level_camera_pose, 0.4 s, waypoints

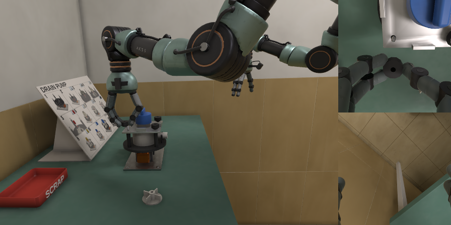R 347 175 1061, 0 100 0, -72 0 -69, 126, tips 0 -75 146, 12 74 147, -12 74 147. L -139 187 655, 0 100 0, 99 0 -11, 16, tips 0 17 145, 12 -17 146, -12 -16 146. Base. Camera 349, -1 24 97, 100 3 0
R587544515500600500428500431126t500500500i500500500m500500500 L465547414500600500599500489016t500500500i500500500m500500500 B500500500

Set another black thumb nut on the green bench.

L465556397500600500577500436001t500485494i500512496m500510496
